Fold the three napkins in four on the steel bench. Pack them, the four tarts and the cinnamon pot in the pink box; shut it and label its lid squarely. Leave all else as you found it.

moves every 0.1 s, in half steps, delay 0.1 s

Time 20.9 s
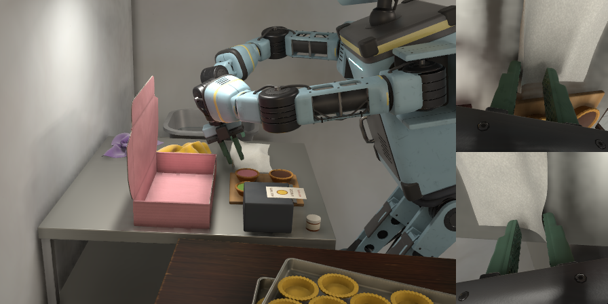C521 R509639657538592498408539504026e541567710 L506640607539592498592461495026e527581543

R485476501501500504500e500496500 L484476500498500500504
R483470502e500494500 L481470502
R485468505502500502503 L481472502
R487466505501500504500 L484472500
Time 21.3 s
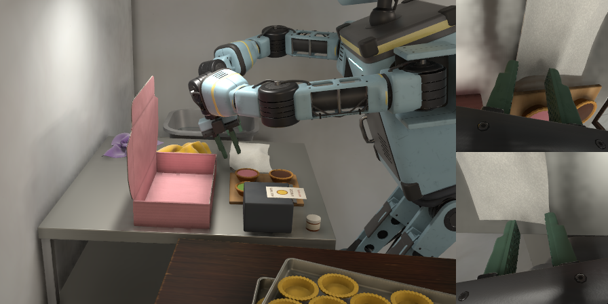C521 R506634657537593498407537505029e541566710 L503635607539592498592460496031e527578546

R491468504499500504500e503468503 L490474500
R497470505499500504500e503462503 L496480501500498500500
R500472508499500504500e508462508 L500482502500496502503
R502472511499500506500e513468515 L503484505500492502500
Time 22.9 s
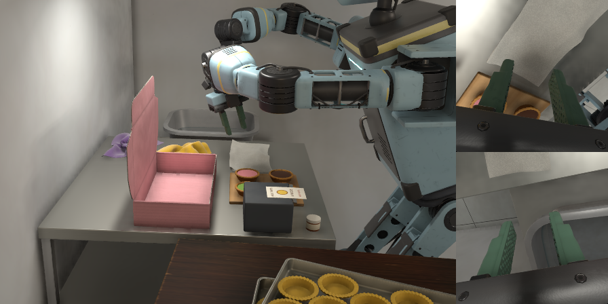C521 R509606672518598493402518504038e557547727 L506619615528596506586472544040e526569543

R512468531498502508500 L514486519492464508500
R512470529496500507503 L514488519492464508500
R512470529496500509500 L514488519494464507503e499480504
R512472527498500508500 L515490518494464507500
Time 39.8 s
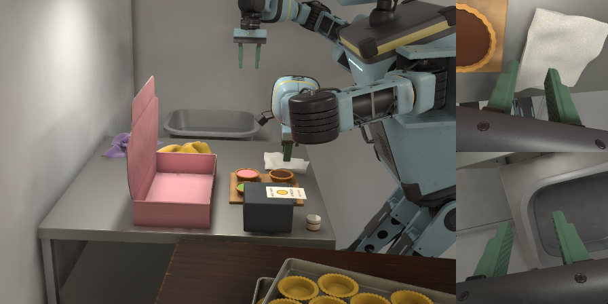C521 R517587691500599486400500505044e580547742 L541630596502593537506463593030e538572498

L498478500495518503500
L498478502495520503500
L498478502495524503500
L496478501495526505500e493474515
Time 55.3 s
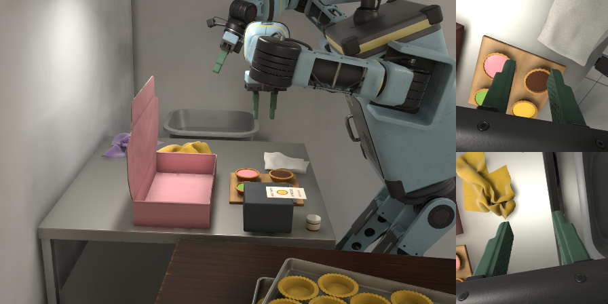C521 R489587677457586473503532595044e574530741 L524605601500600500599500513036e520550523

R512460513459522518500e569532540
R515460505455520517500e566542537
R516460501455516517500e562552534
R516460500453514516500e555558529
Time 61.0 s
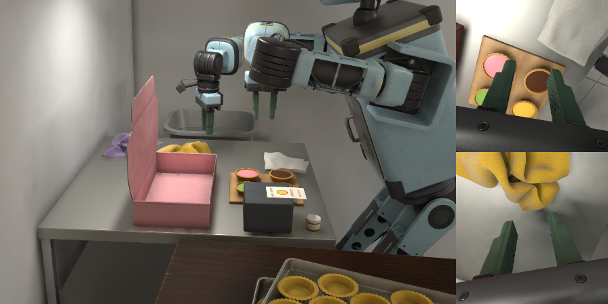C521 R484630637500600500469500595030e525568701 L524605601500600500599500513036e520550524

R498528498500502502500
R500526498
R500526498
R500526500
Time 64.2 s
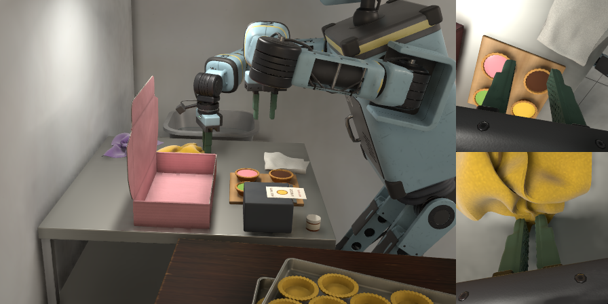C521 R483645637500600500470500596010e525576700 L524605601500600500599500513036e520550524

hold
R502504500500500500503
hold
hold
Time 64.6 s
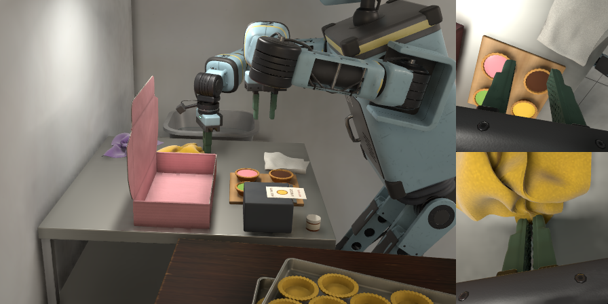C521 R484645637500600500470500596005e525576700 L524605601500600500599500513036e520550524

hold
R500500500
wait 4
R501500504500496500495 L496502501500502500500
R502498509500490500500 L491502502500504500500
R503494513500486500500 L489504506500506500500
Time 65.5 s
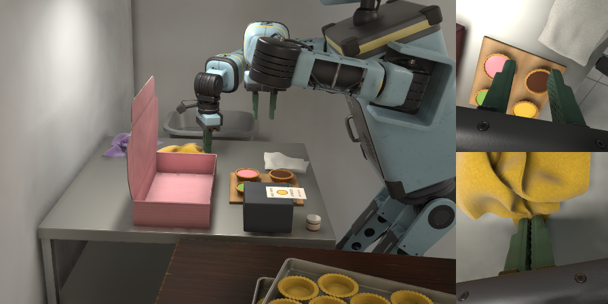C521 R484645637500600500468500595002e525576701 L523605601500600500599500512036e520550524

R505492515500484500500 L484504507500506500500
R504490517500482500500 L480506506500508500500
R506490518500480500500 L476508505500508500500
R506490520500478500500 L474508505500508500500
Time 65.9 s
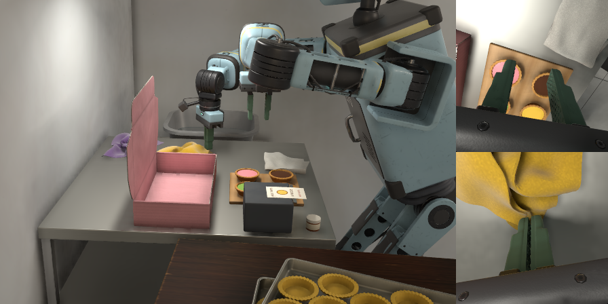C521 R485643641500600499456500590002e526575704 L519606603500600500600500507036e519551525

R506490520500476500500 L472508506500508500500
R506490520500476500500 L468512505500510500500
R508492520500478500500 L464514504500510500500
R508492520500478500500 L456518505500510500500
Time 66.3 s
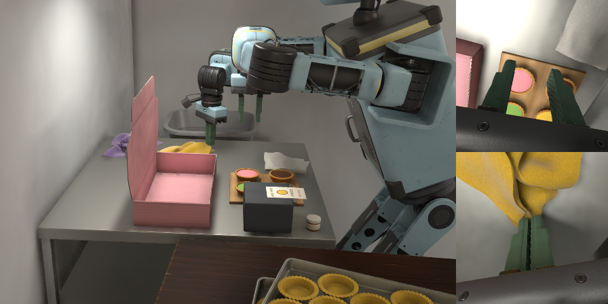C521 R486641645499600499441500581002e528574708 L513608604501600500600499500036e519553526

R506490520500480500500 L448522505500510502500
R505492515500482500500 L441526506500510502500e495514513
R503494513500484500500 L437528507502510500500e494516517
R504494509502488498500 L433530506500510500500e496514520
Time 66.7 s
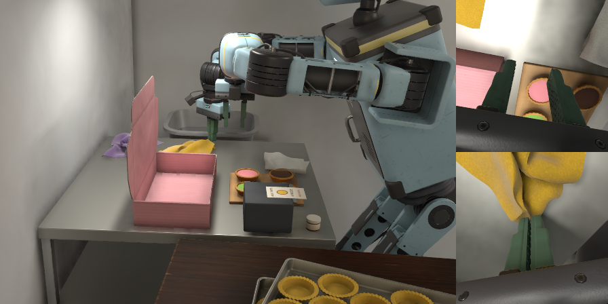C521 R488639649499600499430500572002e530573712 L501613605500600500600500492036e518557529

R503496507502492500500 L433532506500510500500
R501498504500496500500 L431532505500510500500
L433534506500510502500
L436530504502510502500
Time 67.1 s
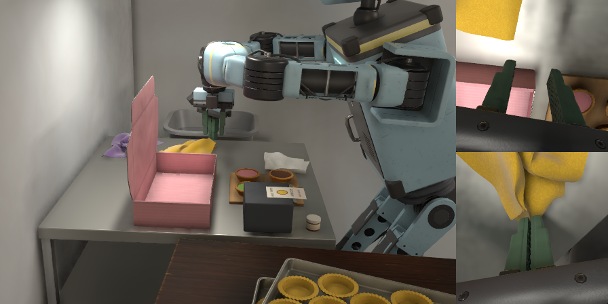C521 R488638650500600499427500568002e531572713 L485621607501600500599499484036e516562536

L440528503502510502500
L448526503500508500500
L454522504500506500500
L464518504500504502500
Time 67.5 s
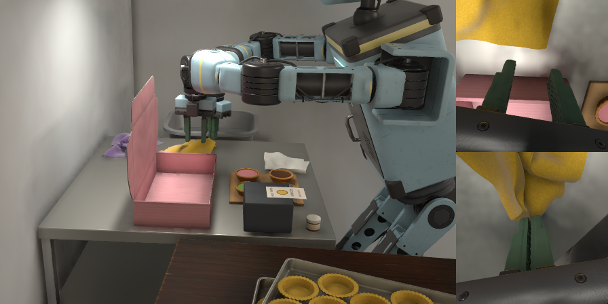C521 R488638650500600500427500568002e531572713 L474626607501600500598499478036e516565541

L475512503
L486506499500502502500
hold
hold
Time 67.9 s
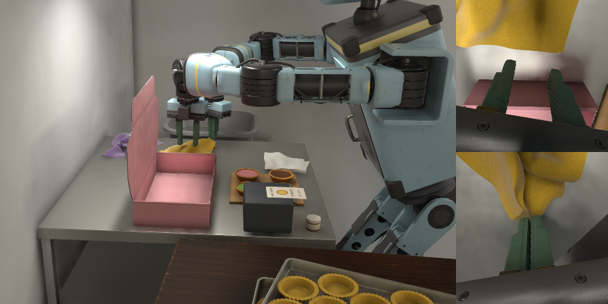C521 R488638650500600500427500568002e531572713 L470629608500600500597500476036e516568546

hold
L505508505500498500500
L512518511500496500500
L517526514500494500500e500506502
L517528514500494500500
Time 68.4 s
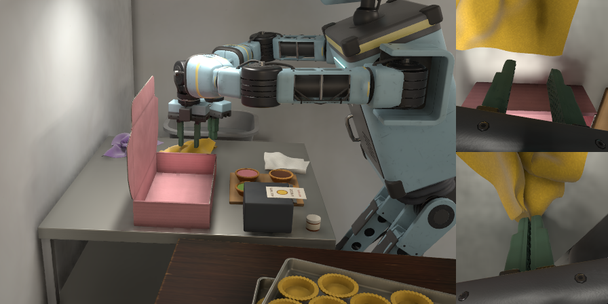C521 R488638650500600500427500568002e531572713 L471631609500600500598500478036e516569546

L517528514500494500500
L518528512500494500500
L514528509
L511526506502498500500
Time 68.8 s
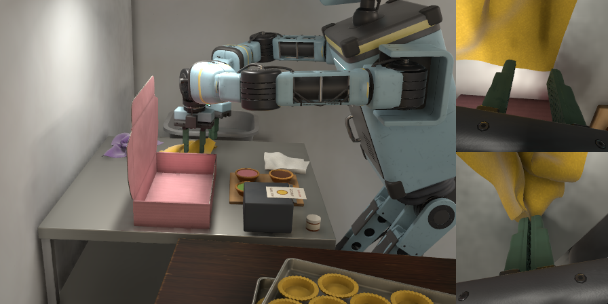C521 R488638650500600499427500568002e531572713 L475637612500600499598500482036e516571547

L505522503
L502518500
L500516500
L500516500
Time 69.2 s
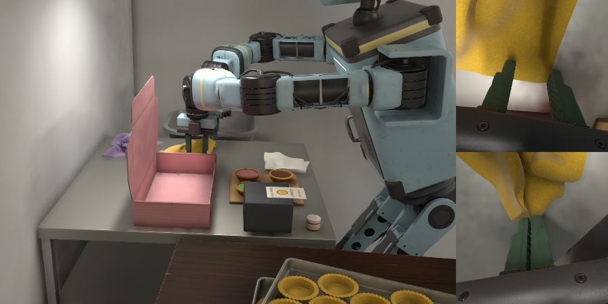C521 R488638650500600500427500568002e531572713 L476641613500600500599500483036e516574547

L500516500
L500512500
L500508500
L500506500
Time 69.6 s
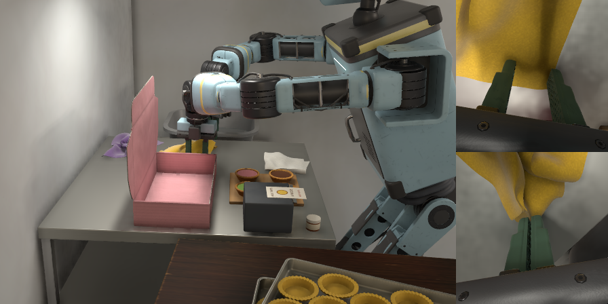C521 R488638650500600500427500568002e531572713 L476645613500600500599500483036e516576547

hold
hold
L500502500500500500495
L500504500500500500490
hold
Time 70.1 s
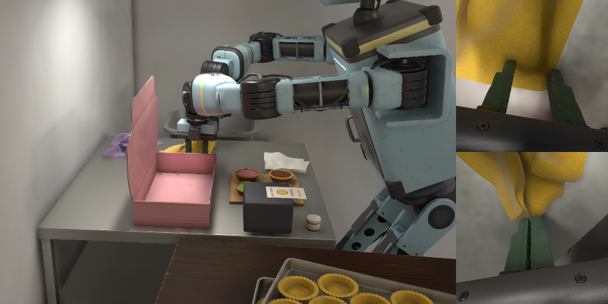C521 R488638650500600500427500568002e531572713 L476645613500600500598500483035e516576547

hold
hold
L500504500500500500493
hold
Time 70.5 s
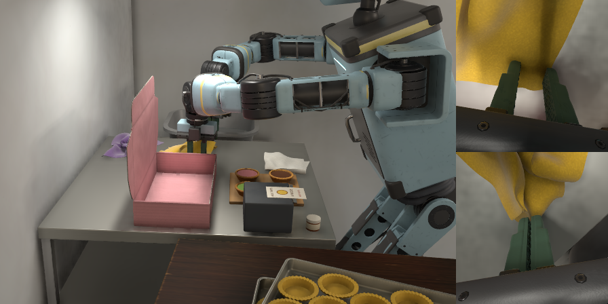C521 R488638650500600500427500568002e531572713 L476645613500600500598500483019e516576547

hold
hold
L500504500500500500495
hold
L500504500500500500495
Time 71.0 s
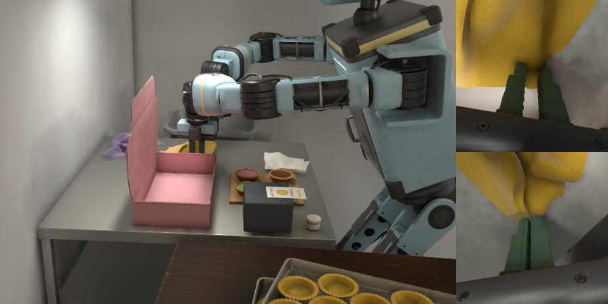C521 R488638650500600500427500568002e531572713 L476645613500600500598501483015e516576547

hold
L500504500498500500497
hold
L500504500500500498504
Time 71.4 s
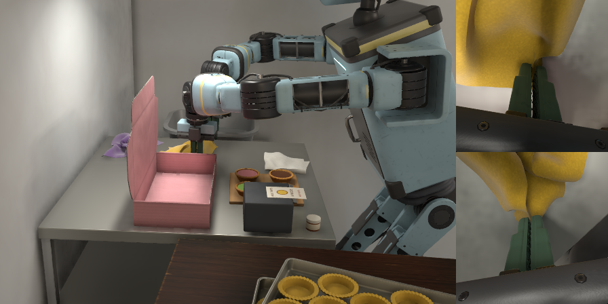C521 R488638650500600500427500568002e531572713 L476645613500600500598500483004e516576548

L500504498500500498495
hold
hold
L500504500
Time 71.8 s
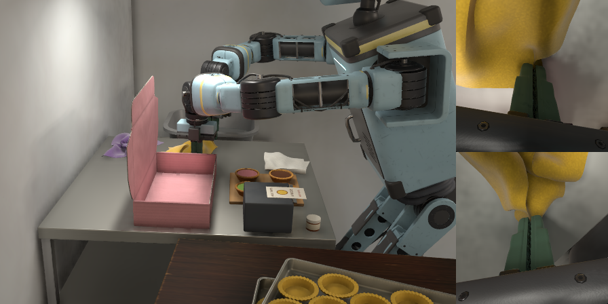C521 R488638650500600500427500568002e531572713 L476645613500600500599500483002e516576547

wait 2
R498496502500496500500 L500494498
R498488502500492500500 L500484498
R498480502500490500500e498482500 L500470498
R498478502500488500500 L500464498e497474493
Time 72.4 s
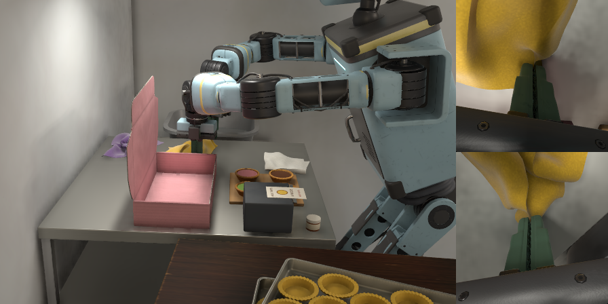C521 R488637650500600500425500566002e531571713 L476644612500600500598500483002e516575547

R497476503500488500500 L500462498
R495474503500488500500 L498462498
R495472503500486500500 L500462498
R495472503502486498500 L500460498
